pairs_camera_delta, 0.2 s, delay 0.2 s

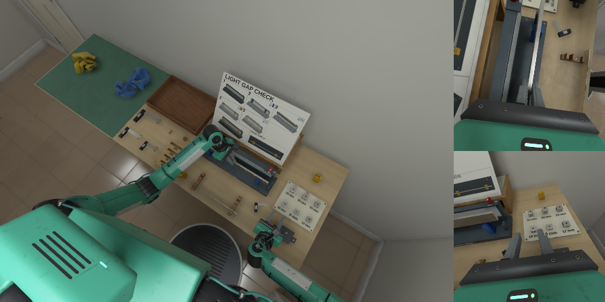R 217 285 991, 51 -45 73, 82 50 -27, 36. L 28 50 1127, 42 57 70, -56 77 -29, 8. Base. Camera 2022, -6 -39 -92

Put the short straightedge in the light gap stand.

R: position x=+0 y=+0 z=+0 | L: position x=+0 y=+7 z=+15 rotation rx=+0.0 ry=+0.1 rz=+0.0 grip=-8 | base forward=+0 left=+0 turn_left=+0.0
